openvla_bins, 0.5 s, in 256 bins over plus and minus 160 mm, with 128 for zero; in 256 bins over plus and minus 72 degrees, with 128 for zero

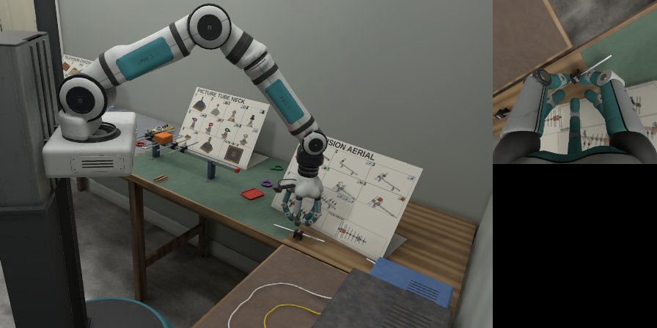R 166 164 1150, -7 91 40, 47 -32 82, 36, tips 0 -26 147, 24 -8 146, 15 21 146, -15 21 146, -25 -8 147. Base. Camera 676, 7 -91 -40

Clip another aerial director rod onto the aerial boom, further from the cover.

127 158 144 128 128 128 58 128 128 128 128 128 128 128 128 128 128 128 128 128 128 128 128 128 128
